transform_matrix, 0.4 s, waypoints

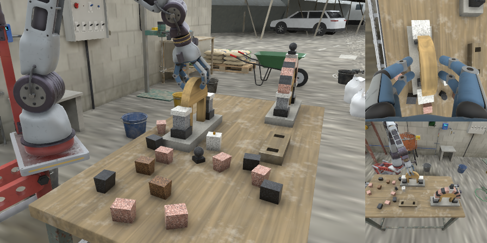R 773 -215 191, 34 2 -94, 45 -88 15, 53, tips 18 -35 147, 18 35 146, -18 35 146, -18 -34 146. Base. Camera 174 -1028 423, 52 78 -35, 83 -56 0
matrix: 0.824 0.451 0.342 0.773 0.474 -0.880 0.020 -0.215 0.310 0.146 -0.940 0.191; gripper: 0.053; thumb: 0.018 -0.035 0.147; index: 0.018 0.035 0.146; middle: -0.018 0.035 0.146; ring: -0.018 -0.034 0.146
base: 0.000 0.000 0.000

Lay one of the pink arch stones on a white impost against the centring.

matrix: 0.824 0.451 0.342 0.769 0.474 -0.881 0.020 -0.214 0.310 0.146 -0.940 0.215; gripper: 0.067; thumb: 0.018 -0.042 0.147; index: 0.018 0.042 0.146; middle: -0.018 0.042 0.146; ring: -0.018 -0.041 0.146
